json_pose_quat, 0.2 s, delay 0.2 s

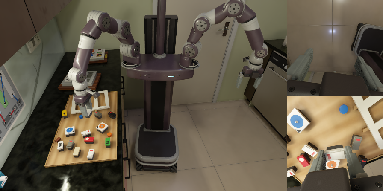R 422 -389 113, 0 0 -100, -99 15 0, 44. L 181 526 137, 0 0 -100, 0 -100 0, 94. Base. Camera 1131 -27 770, -79 -6 -61, -6 100 -2
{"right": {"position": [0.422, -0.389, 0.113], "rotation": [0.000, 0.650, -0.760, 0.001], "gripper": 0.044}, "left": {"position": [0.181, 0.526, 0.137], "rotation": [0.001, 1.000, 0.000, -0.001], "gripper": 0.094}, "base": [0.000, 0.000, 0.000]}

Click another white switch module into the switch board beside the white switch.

{"right": {"position": [0.335, -0.441, 0.113], "rotation": [0.005, 0.537, -0.844, -0.002], "gripper": 0.034}, "left": {"position": [0.180, 0.526, 0.137], "rotation": [0.001, 1.000, 0.000, 0.000]}}
